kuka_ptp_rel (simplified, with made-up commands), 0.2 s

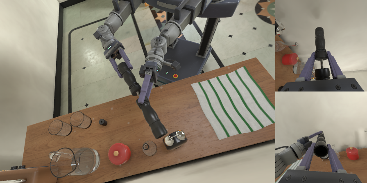R joints -2 75 76 90 -56 115, 727 50 295, 53 85 0, 77 -48 -41, 40. L joints -6 58 70 -90 -21 -1, 805 176 295, 97 26 0, 0 -1 100, 40. Torso joints 607. Camera 909 320 723, -27 -37 -89, -52 83 -20

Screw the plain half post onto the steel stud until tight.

R: PTP_REL {A1 -0.04, A2 0.1, A3 0.1, A4 0.04, A5 0.02, A6 25.66}
R: GRIP(30.3)
L: GRIP(30.0)
